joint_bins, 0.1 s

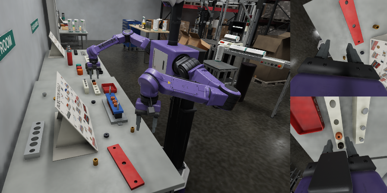R joints 122 70 42 99 -57 -85 -42, 486 -409 82, -1 1 -100, 100 0 -1, 43. L joints 150 98 41 112 -47 -128 -56, 401 469 180, 1 0 -100, 88 -48 0, 54. Torso joints 781. Base. Camera 677 1049 635, -37 -82 -44, -93 37 8

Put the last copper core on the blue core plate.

127 128 128 128 127 129 128 118 128 128 128 128 128 128 128 146 128 128 128 128
